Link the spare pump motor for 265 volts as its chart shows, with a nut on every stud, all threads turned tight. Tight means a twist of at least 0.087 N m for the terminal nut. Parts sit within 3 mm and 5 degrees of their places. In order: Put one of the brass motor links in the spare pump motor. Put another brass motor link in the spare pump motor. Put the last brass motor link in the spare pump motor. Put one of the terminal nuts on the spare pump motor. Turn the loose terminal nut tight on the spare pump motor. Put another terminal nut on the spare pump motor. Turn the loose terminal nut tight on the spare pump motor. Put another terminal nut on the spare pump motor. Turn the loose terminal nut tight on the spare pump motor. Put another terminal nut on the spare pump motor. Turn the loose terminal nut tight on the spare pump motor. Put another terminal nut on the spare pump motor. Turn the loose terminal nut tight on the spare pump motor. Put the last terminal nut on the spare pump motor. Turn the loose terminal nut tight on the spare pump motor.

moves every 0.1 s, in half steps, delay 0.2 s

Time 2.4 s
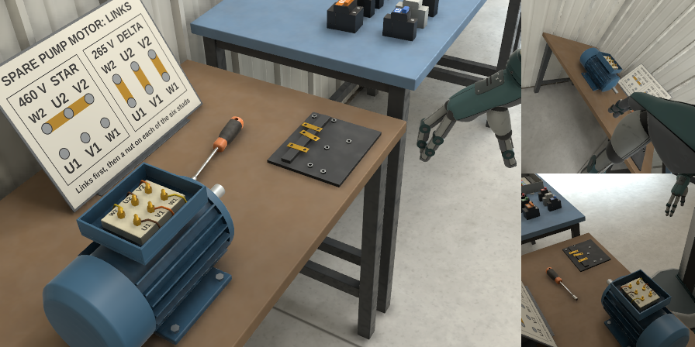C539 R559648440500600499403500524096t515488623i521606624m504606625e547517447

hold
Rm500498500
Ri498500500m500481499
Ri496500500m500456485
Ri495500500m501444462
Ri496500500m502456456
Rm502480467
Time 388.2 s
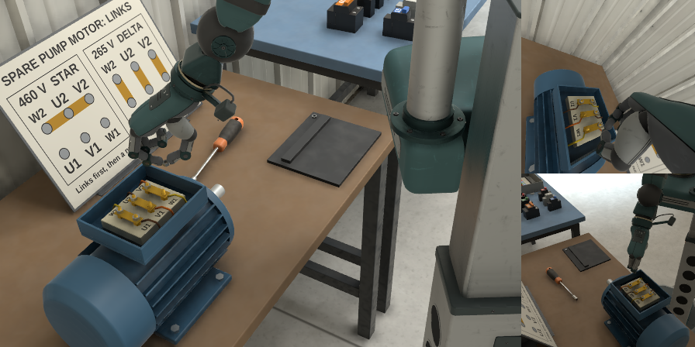C539 R446651445500600507400500492000t518535606i519555608m506545564e525525448

R493530488
R500516496
hold
hold
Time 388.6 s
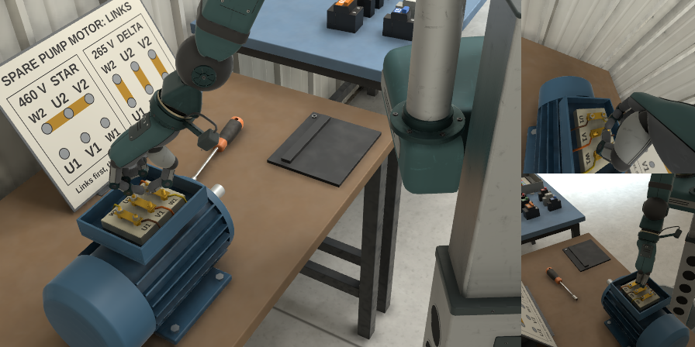C539 R441658438499600507401500486000t518535606i519555608m506545564e519532445

R502504496
R501508494
R500508496
R501506498
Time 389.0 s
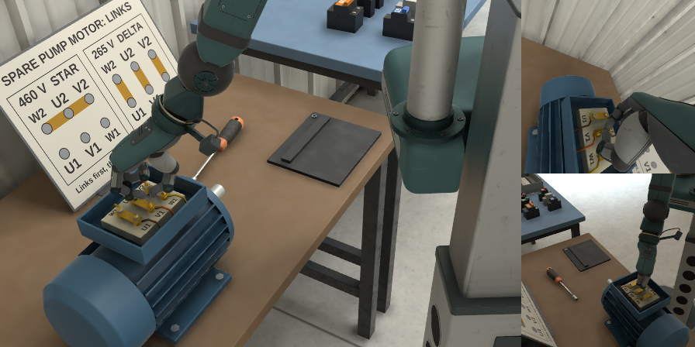C539 R441659438499600506401500486000t518535606i519555608m506545564e518532444

R502506501
R502506501
R500506500
R500506500
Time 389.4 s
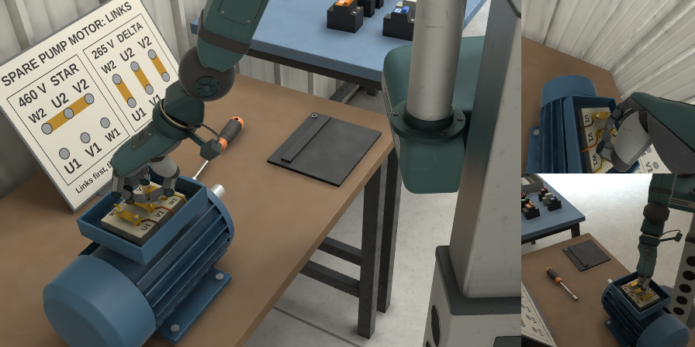C539 R441660437499600506401500486000t518535606i519555608m506545564e517533444

R500504500
hold
hold
R500502500494508499500
R499502502487518498500
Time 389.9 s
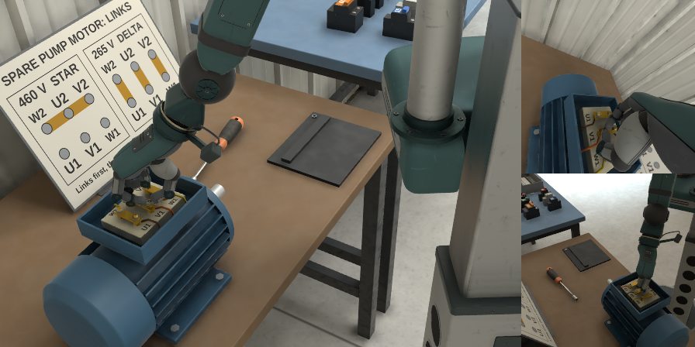C539 R441661437499600506401500486000t518535606i519555608m506545564e516534444

R501502503486520497500
R501502503487520500500
R501502503487520500500
R502500501487518500500t501503499i500497499
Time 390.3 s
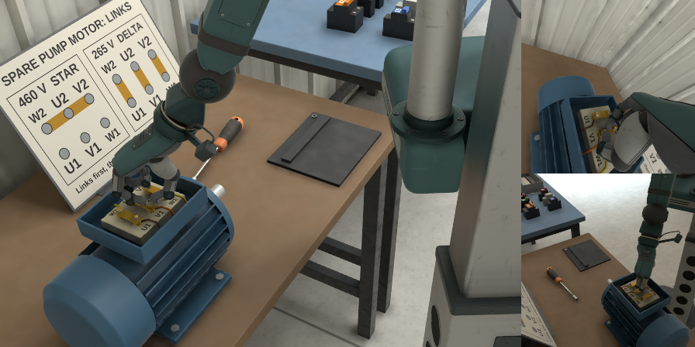C539 R441661437500600499400500497000t517535606i519555608m506545564e516534444

R502500501491512500500t500501500i500499500
Rt500499500i500501500
Rt500496500i500503500
Rt500494500i500505499
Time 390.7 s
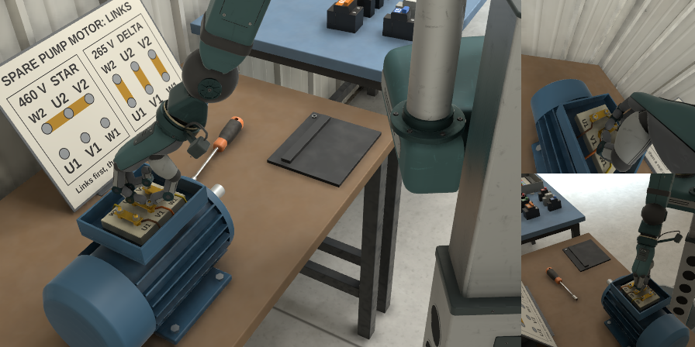C539 R441661437499600490400500509000t517535607i519555608m506545564e516534445

Rt500497500i499507500m500499502
Ri499505500m500499505
R500500500m500499507
R500500500501500503500m500500506
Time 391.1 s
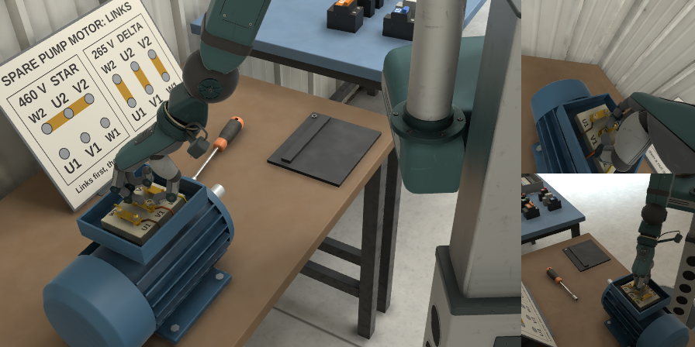C539 R441661437499600490400500509007t517530606i519560608m506545565e516534445

R502502501499500511500m500500505
R504504500499500520500m500500502
R503502499499500515500m500500502
hold
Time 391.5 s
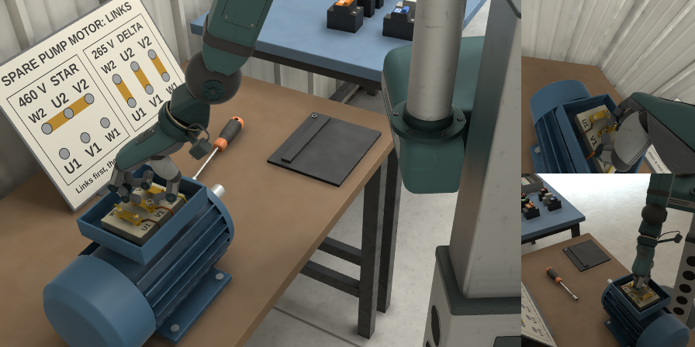C539 R441662437496599490400497509007t517531606i518563608m506544572e516534445

hold
Rt500505500i500494500m500500501
hold
hold
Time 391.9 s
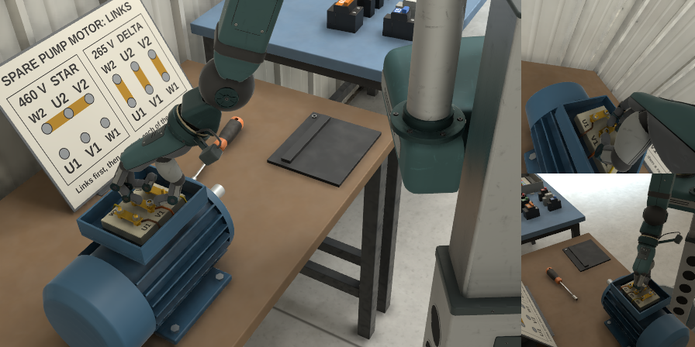C539 R441662437489599490401490509007t517531606i518563608m506543574e516535445

Ri501494499
Rt501497500i501494500
Ri500499499
Rt500500498i500498498m500500499
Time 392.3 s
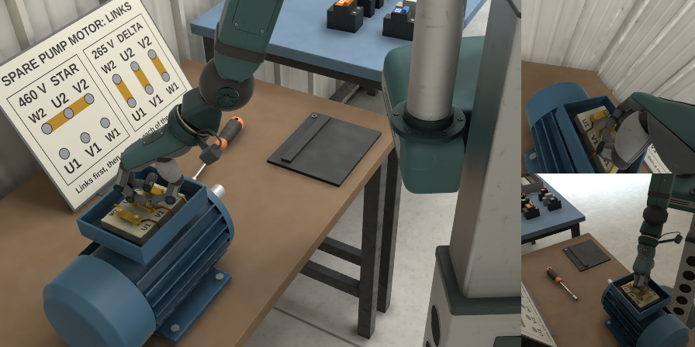C539 R441662437489599490401490509000t517535607i518556608m506543574e516535445

Rt500503498i500497497m500500497
Ri501497498
Ri501496498m500500497
Rt500502499m500500497
Rm500500497
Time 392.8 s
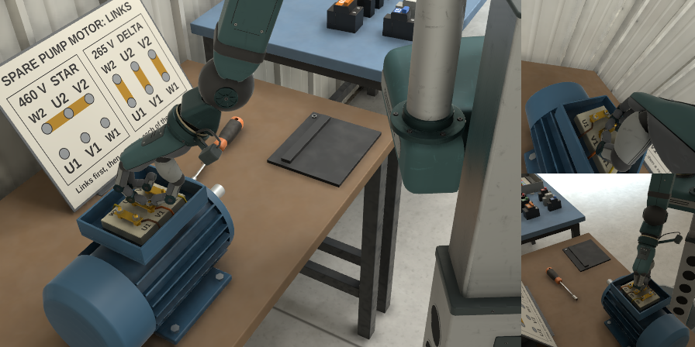C539 R441662437489599490401490509000t518535605i519556608m506543571e516535445

Rm500500497
Rm500500497
hold
Rm500500497
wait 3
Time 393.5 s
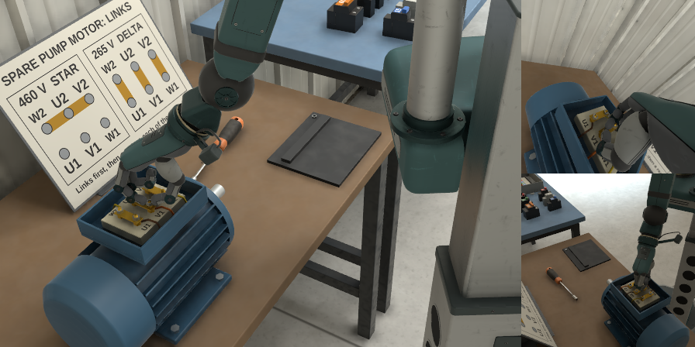C539 R441662437489599490401490509000t518535605i519556608m506544566e516535445

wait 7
Ri500499499m500500501
Rt500498500i500504500m500500502
Rt499498500i501505500m500500503
Rt496498500i504503500m500500503
Rt493500500i507500500m500500503
Rt491502500i508497500
Ri505496500m500500502
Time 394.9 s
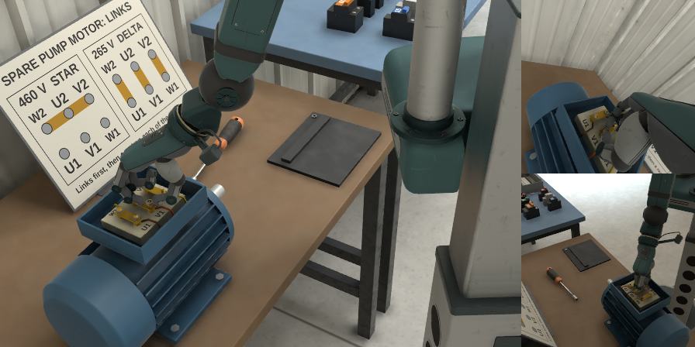C539 R441662437489599490401490509004t517533605i520560608m506543567e516535445

Rt498503500i501495500
Rt503505499i497494499
Rt505507499i496493498m500500501
Rt505505499
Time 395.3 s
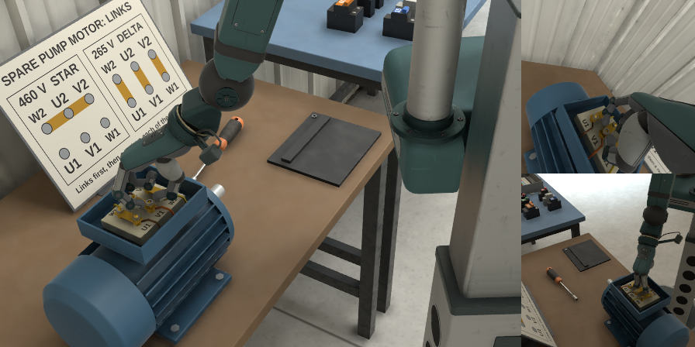C539 R441662437489599490401490509000t508535605i527556608m506543570e516535445

Ri497496498m500500501
Rt505504498
R500502500i496497498m500500501
Rt505504497i496497497
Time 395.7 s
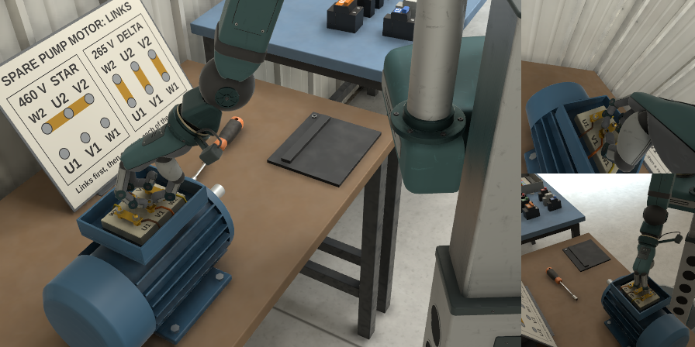C539 R441662437489599490401490509000t511537606i525553609m506543571e516535445

Rt505504497
Rt505504497i497496497
Rt505505497
hold
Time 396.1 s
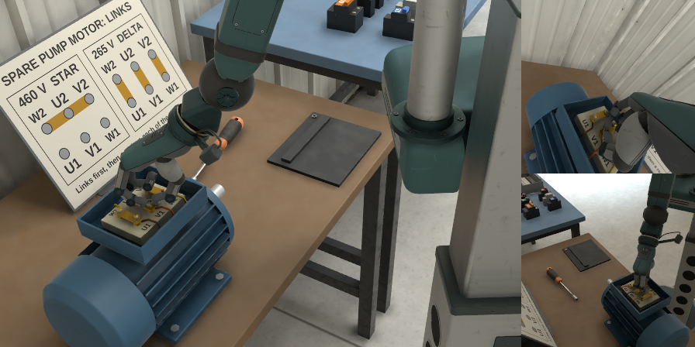C539 R441662437489599490401490509000t515535606i521556609m506543572e516535445

Rt502500500i499501500
Rt501498499i499504499
hold
Rt498498500i502504500
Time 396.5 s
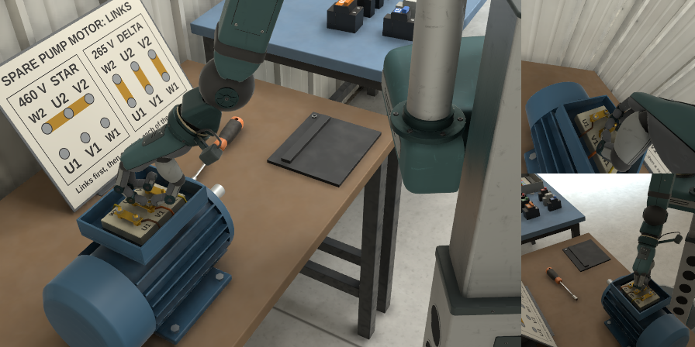C539 R441662437489599490401490509000t518535606i519556608m506543572e516535445

Rt494499500i506501500
Rt491501500i509498500
Rt491502500i508496500
Rt495503500i503495500
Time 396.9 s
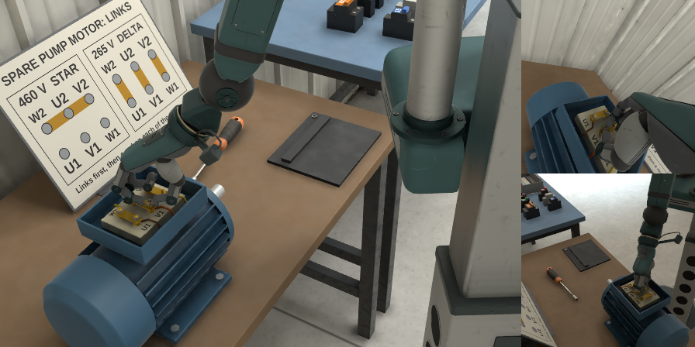C539 R441662437489599490401490509004t517533605i521560608m506543572e516535445

Rt500505499i498494499
Rt504506499i496493498
Rt505505499i496494498
Rt505504499i497496499
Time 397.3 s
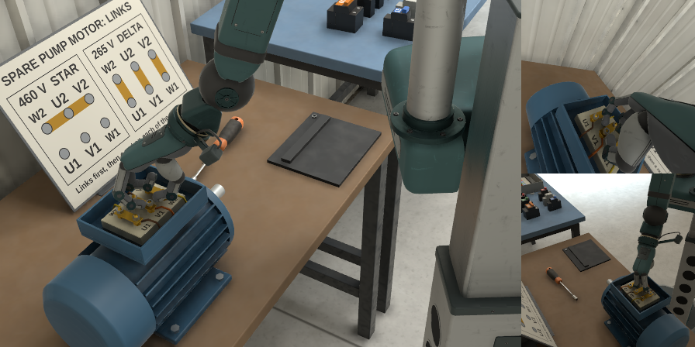C539 R441662437489599490401490509000t509536605i527555608m506543572e516535445

hold
Rt506503498i497497498
Ri497497497
Rt506504498i496497497
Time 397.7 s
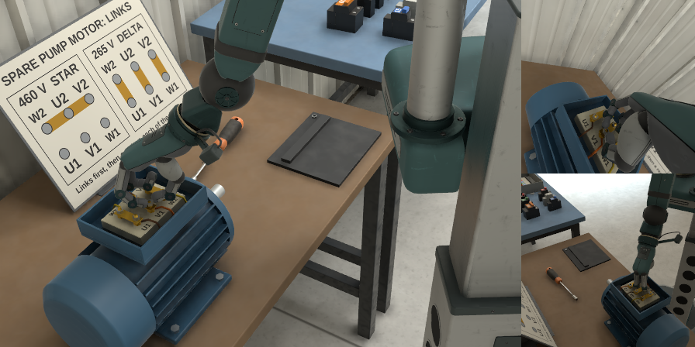C539 R441662437489599490401490509000t511537606i525554609m506543572e516535445

Rt506504497
Ri497496498
Rt505504498
Rt502499500i498500500
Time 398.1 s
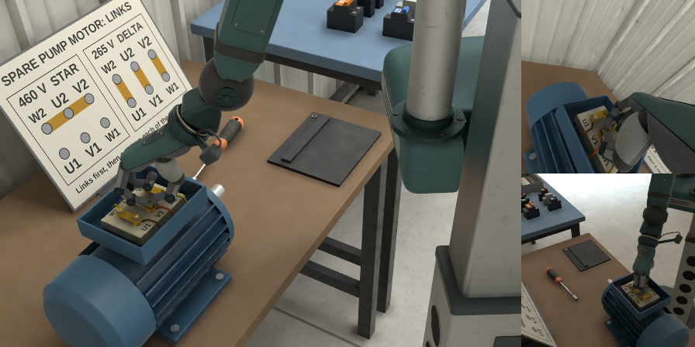C539 R441662437489599490401490509000t515536606i521555608m506543572e516535445

Rt502499499i499503499
Rt501498499i499505499
Rt499498500i501504500
Rt496499500i505502500
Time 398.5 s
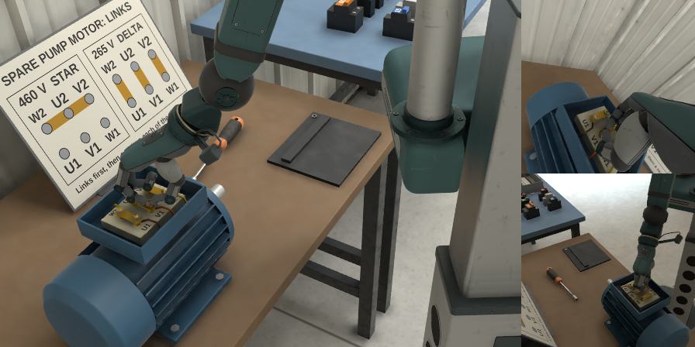C539 R441662437489599490401490509000t518535605i518556608m506543572e516535445

Rt492500500i508498500
Rt490502500i508497500
Rt493503500i505496500
Rt499504500i501495499
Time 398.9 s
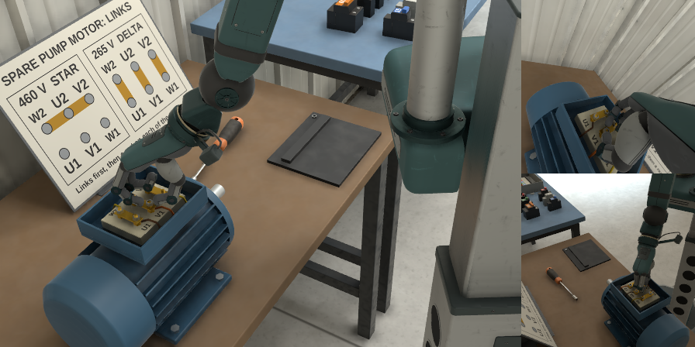C539 R441662437489599490401490509003t515533605i523560608m506543572e516535445

Rt503506499i497493498
Rt505506499i496493498
Rt505504499
Ri497497499
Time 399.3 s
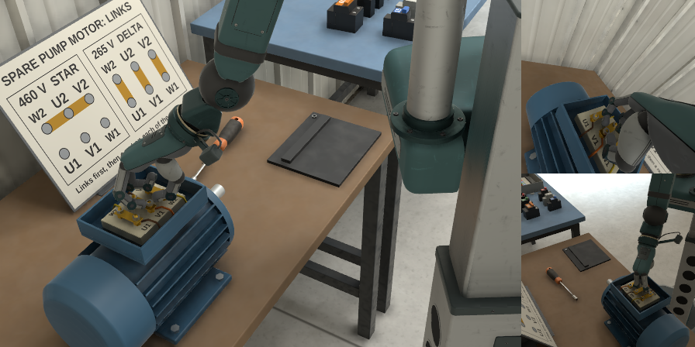C539 R441662437489599490401490509000t509537605i527554607m506543572e516535445

Rt505503498
Rt506503498i496497498
Rt506504498
Rt506504497i496497497
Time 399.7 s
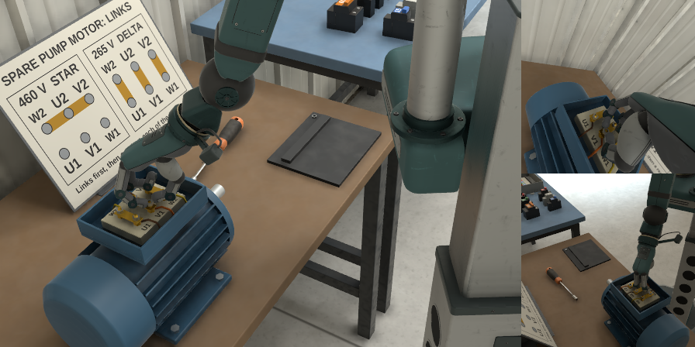C539 R441662437489599490401490509000t511536606i525554609m506543572e516535445

Rt505504497
Rt505505497
Ri499496498
Rt502499500i499501500
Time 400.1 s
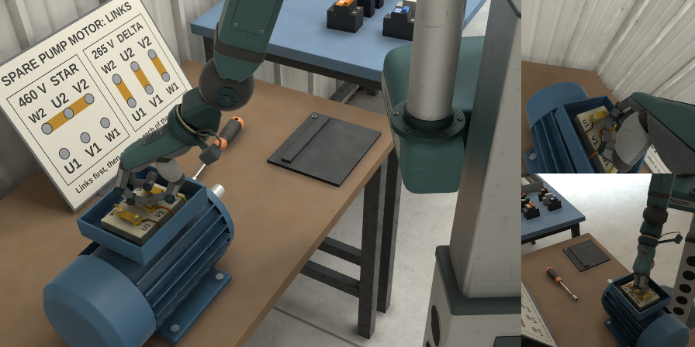C539 R441662437489599490401490509000t516536606i520556608m506543572e516535445

Rt502498500i499504500
Rt501497500i500505500
Rt497498500i503503500
Rt493500500i507500500
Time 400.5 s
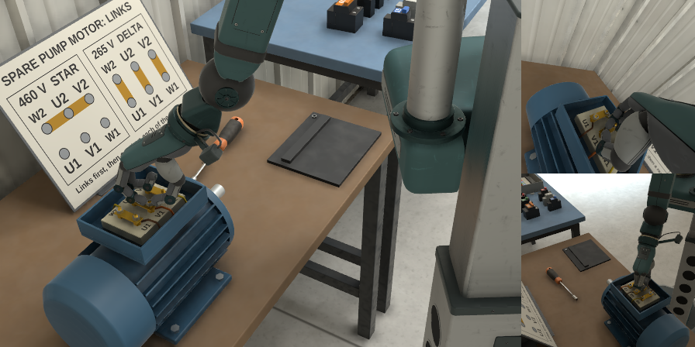C539 R441662437489599490401490509000t519535605i519557608m506543572e516535445

Rt490502500i509497500
Rt492503500i506496500
Rt496503499i502495499
Rt502505499i498494498
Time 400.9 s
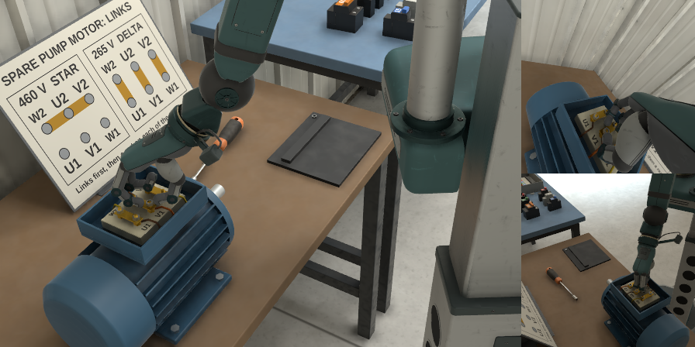C539 R441662437489599490401490509003t513533606i525559608m506543572e516535445

Rt504506499i496493498
Rt505505499
hold
R500502500t505504498i497497498
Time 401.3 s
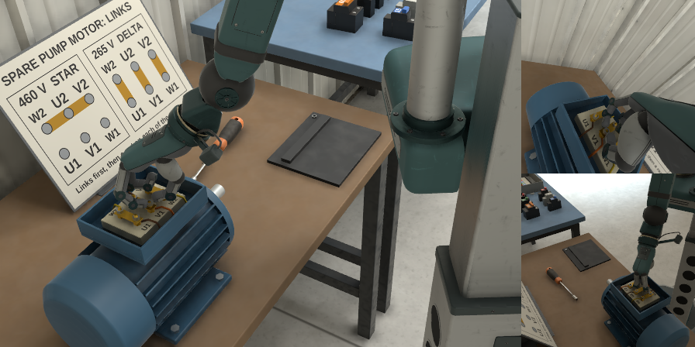C539 R441662437489599490401490509000t510537605i526553607m506543572e516535445

Rt505503498i496497498
Rt506503498
Rt506504498i496497498
Rt506504497
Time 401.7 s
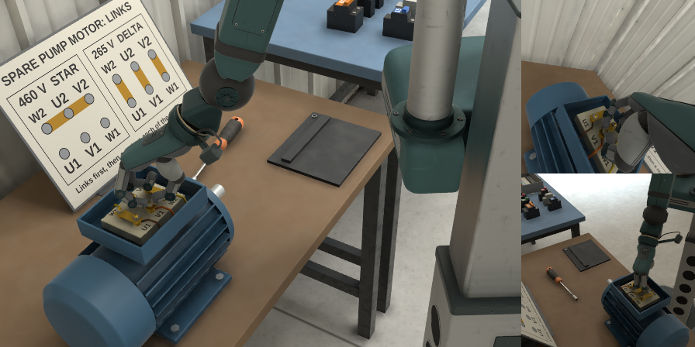C539 R441662437489599490401490509000t512536606i524554609m506543572e516535445

hold
Rt505505498i499496498
Rt502499500i498501499
Ri498503499
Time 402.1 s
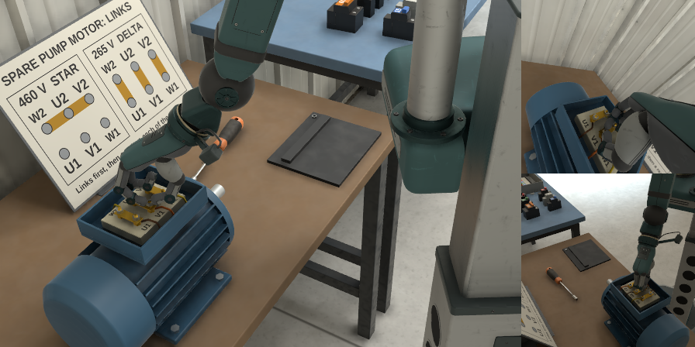C539 R441662437489599490401490509000t517535606i520556609m506543572e516535445

Rt501498499i499505499
Rt499498499i502504500
Rt495499500i505502500
Rt491500500i508498500
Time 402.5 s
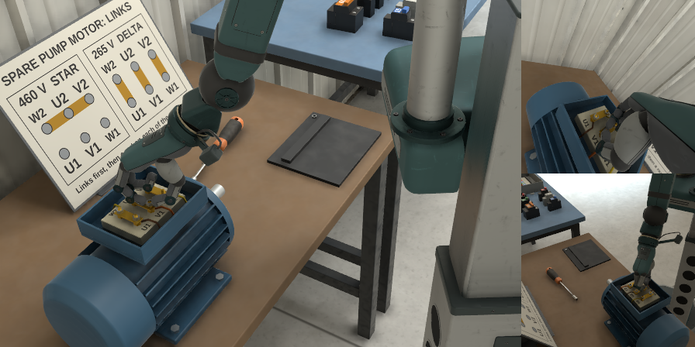C539 R441662437489599490401490509001t519535605i518558608m506543572e516535445

Rt490502500i508496500
Rt494502500i504495500
Rt500504500i500494499
Rt504506499i496493498
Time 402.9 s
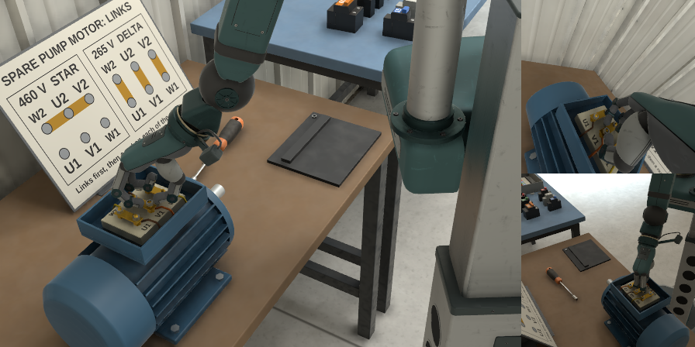C539 R441662437489599490401490509002t511534605i526559608m506543572e516535445

Rt505506499i496494498
hold
Rt505504498
Ri497497498
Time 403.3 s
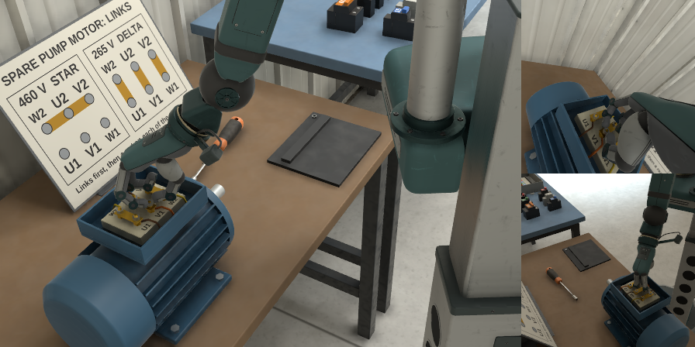C539 R441662437489599490401490509000t510537605i526553608m506543572e516535445

Rt506503498i496497498
Rt506504498i496497498
Rt506504498i496496498
Rt505504497
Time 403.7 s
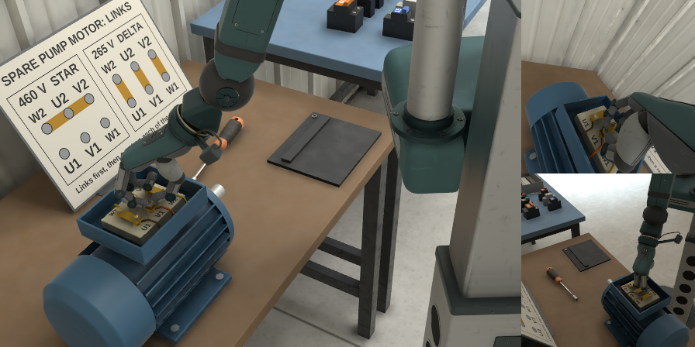C539 R441662437489599490401490509000t512536606i524555609m506543572e516535445

Rt504504497
Rt504505497i500496497
Rt502499499i499502499
Rt502498499i499505499
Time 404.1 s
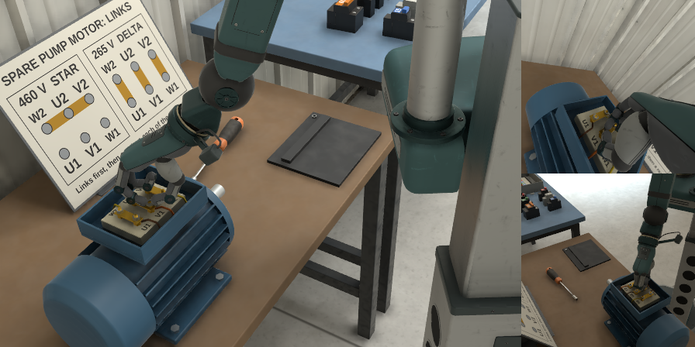C539 R441662437489599490401490509000t517535606i519555609m506543572e516535445

Rt500498500i500505500
Rt496498500i503503500
Rt492500500i507499500
Rt490501500i509497500
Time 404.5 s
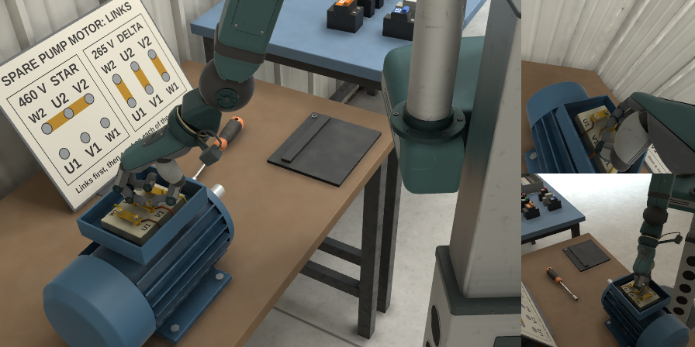C539 R441662437489599490401490509003t519534605i519559608m506543572e516535445

Rt493503500i506496500
Rt498504500i502495499
Rt502506499i497493498
Rt505506499i496493498
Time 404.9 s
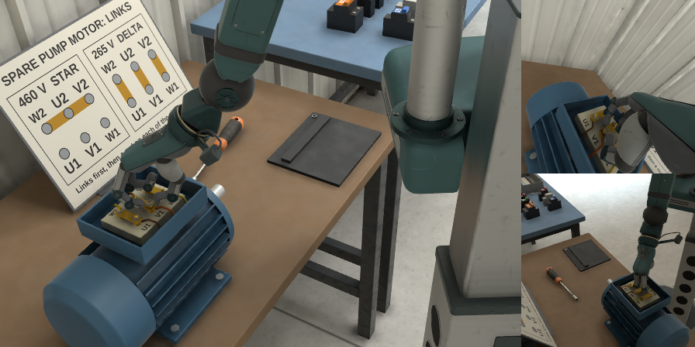C539 R441662437489599490401490509001t509534605i527558608m506543572e516535445

Ri496495499
Rt505504499
Ri497497498
Rt506504498i497497498
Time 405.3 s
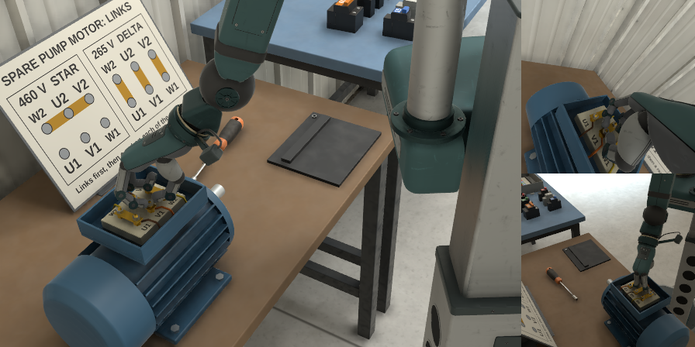C539 R441662437489599490401490509000t510537606i526553608m506543572e516535445

Ri497497497
Rt506504497i496496497
Rt506504497i497496497
hold
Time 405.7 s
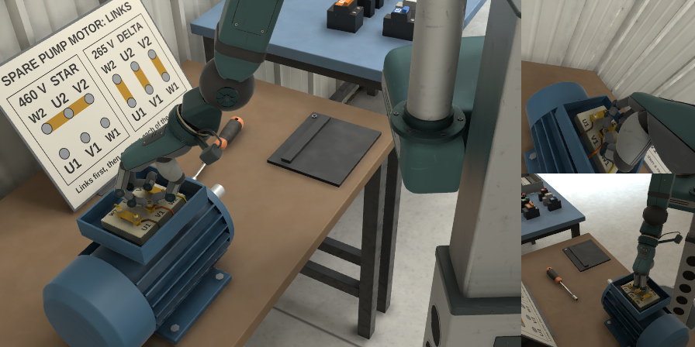C539 R441662437489599490401490509000t513536607i523555609m506543572e516535445

Ri499496498
Rt502499500i499501500
Rt502498499i499504499
Rt501497499i499505499
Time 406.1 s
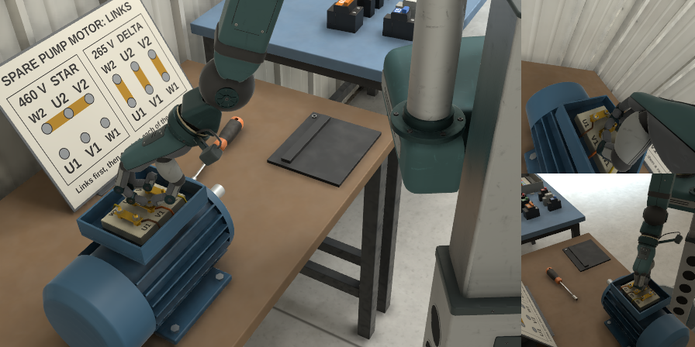C539 R441662437489599490401490509000t517535606i519556609m506543572e516535445

Rt498498500i502504500
Rt494500500i506501500
R500500500t491501500i509497500
Rt491502500
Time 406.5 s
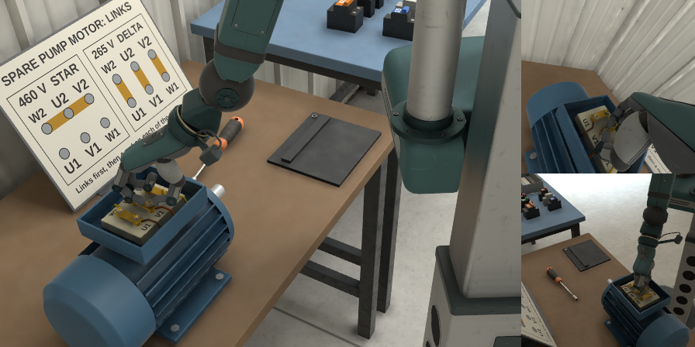C539 R441662437489599490401490509004t519533605i518560608m506543572e516535445

Rt495503500i503495500
Rt500505500i499494500
Rt504506499i496493499
Rt505505499i496494498
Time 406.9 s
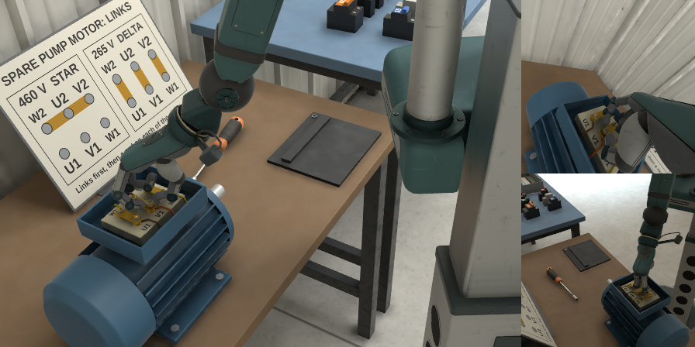C539 R441662437489599490401490509001t509535605i527557608m506543572e516535445

hold
Rt505504499i497496498
Rt505504498i497497497
Rt506503497i497497497
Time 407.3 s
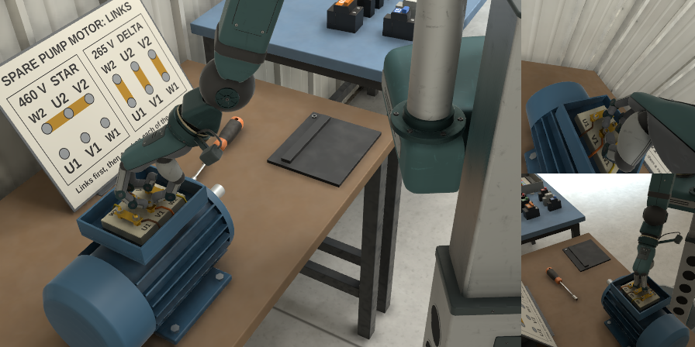C539 R441662437489599490401490509000t510537606i525554609m506543572e516535445

Rt506504497i497496497
Rt506504497i497496497
Rt505504498i497496498
Rt504504498
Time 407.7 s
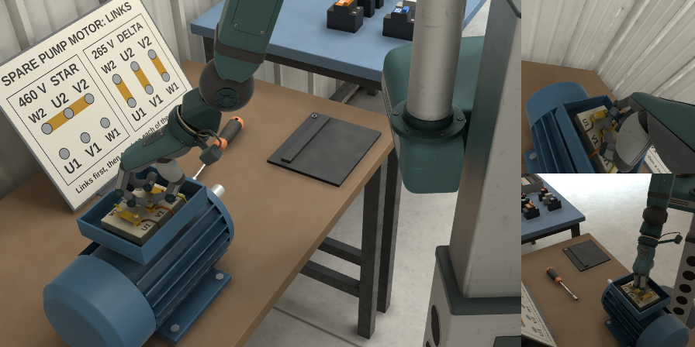C539 R441662437489599490401490509000t514536606i522555608m506543572e516535445

Rt502500500i499500500
Rt502499499i499503499
Rt502498499i500505499
Rt500498499i501504499
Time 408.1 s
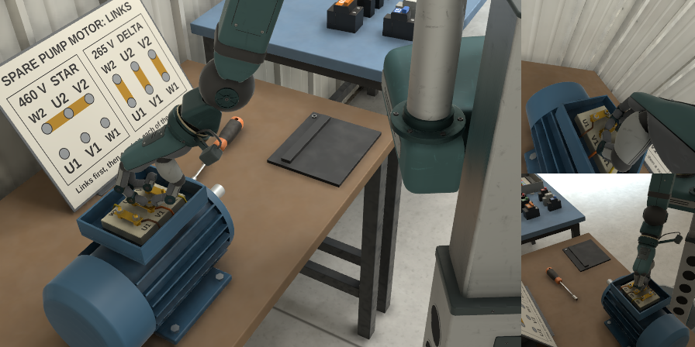C539 R441662437489599490401490509000t517535606i519556609m506543572e516535445

Rt495499500i504502500
Rt491500500i507499500
Rt490502501i508497501
Ri506496500
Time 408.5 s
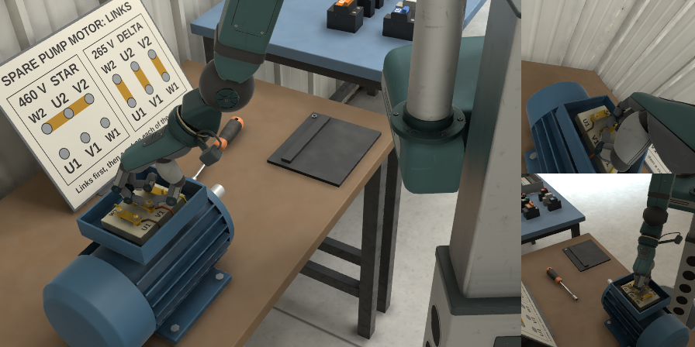C539 R441662437489599490401490509004t518533605i520560608m506543572e516535445

Rt499504500i501494499
Rt503506499i497493498
Rt505507498i495493498
Rt505504499
